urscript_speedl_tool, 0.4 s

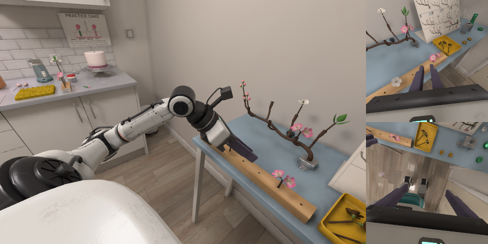R 278 98 -61, 0 100 0, 65 0 -76, 128. L 197 314 312, 77 64 -5, 4 -13 -99, 20. Base. Camera 445, 0 54 84, 100 0 0

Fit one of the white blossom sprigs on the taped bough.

speedl(in_tool([0.000, 0.000, 0.000, 0.00, 0.00, 0.00]), a=5) # right
rq_move(0) # right
speedl(in_tool([-0.110, -0.168, -0.048, 0.41, 0.20, -0.01]), a=5) # left
rq_move(214) # left
set_base([0.000, 0.000, 0.000])
